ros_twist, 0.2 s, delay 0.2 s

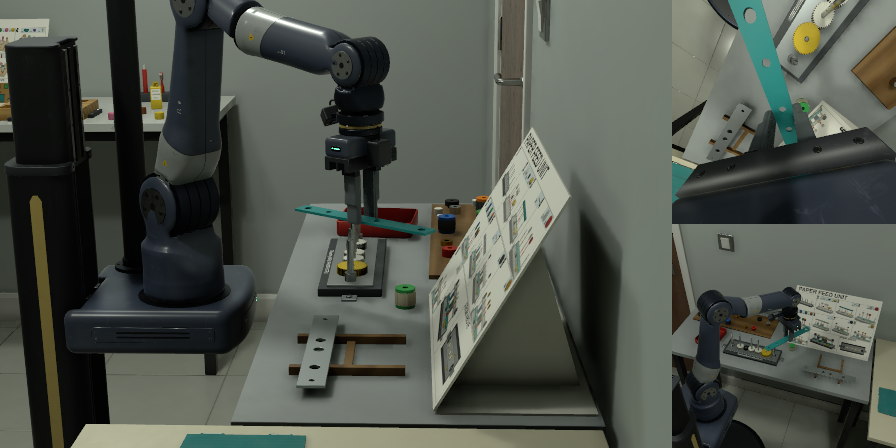R 393 -271 143, 1 -1 -100, 60 80 0, 27. Base. Camera 464 -1880 570, -7 96 -27, 100 6 -2

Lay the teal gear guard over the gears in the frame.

twist: {linear: {x: -0.016, y: 0.135, z: -0.003}, angular: {x: -0.01, y: -0.02, z: -1.17}}
gripper: {position: 0.000}
cmd_vel: {linear: {x: 0.000, y: 0.000}, angular: {z: 0.00}}
